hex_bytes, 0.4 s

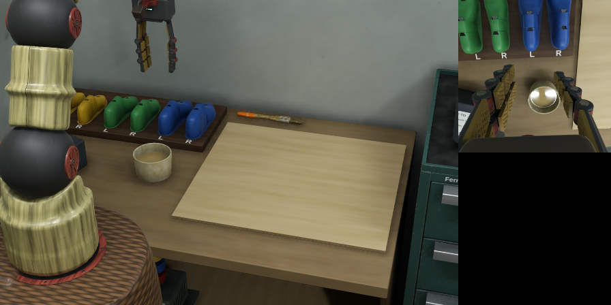R -191 805 1709, 1 100 1, 96 0 -29, 55. Base. Camera 1822, -1 53 85, 100 2 0

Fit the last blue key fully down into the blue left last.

6CB80E79880D7FE7FF8C0800800800
